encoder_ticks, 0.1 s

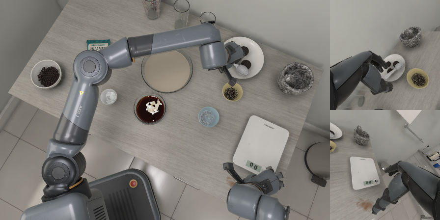R joints 92 45 -67 84 -113 80 -121, 619 3 205, 0 0 -100, 100 0 0, 96, tips 17 -13 122, 29 106 123, 6 107 125, -18 107 121. L joints 91 78 -90 68 -94 57 -143, 697 401 182, 2 1 -100, -92 -39 -2, 45, tips 17 -16 123, 26 -78 124, 6 -77 124, -13 -40 66. Torso joints 516. Camera 364 109 1053, 6 23 -97, 95 -32 -1
3093,2563,1285,3005,765,2957,674,96,17,-13,122,29,106,123,6,107,125,-18,107,121,3086,2938,1024,2820,974,2696,416,45,17,-16,123,26,-78,124,6,-77,124,-13,-40,66,516

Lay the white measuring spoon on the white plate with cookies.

done
